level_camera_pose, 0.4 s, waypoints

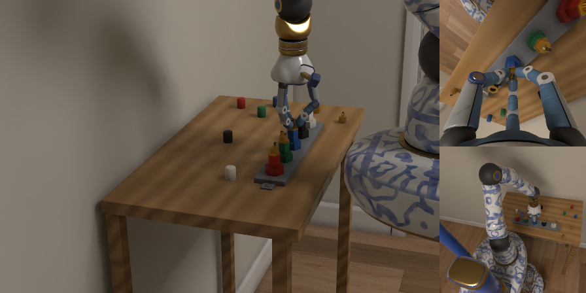R 138 551 1459, 0 100 0, -99 0 12, 10, tips 0 -13 145, 12 6 146, -11 7 145. Base. Camera 625, -1 38 92, 100 3 0
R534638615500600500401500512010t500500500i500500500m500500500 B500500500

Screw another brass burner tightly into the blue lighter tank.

R534638615500600500445500584000t500516491i478488485m520488486
